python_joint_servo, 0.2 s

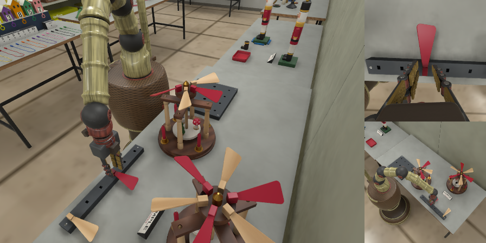R joints 61 27 31 79 -5 45 -62, 323 -549 49, -7 0 -100, 8 -100 0, 34. Torso joints 194. Base. Camera 814 -846 726, -38 65 -66, 87 48 -3
arm.servo_j([1.056, 0.472, 0.545, 1.374, -0.084, 0.780, -1.079])
arm.gripper.move(0.034)
torso.move(0.194)
base.move(0.000, 0.000, 0.000)

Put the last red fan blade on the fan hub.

arm.servo_j([1.055, 0.486, 0.556, 1.372, -0.085, 0.756, -1.075])
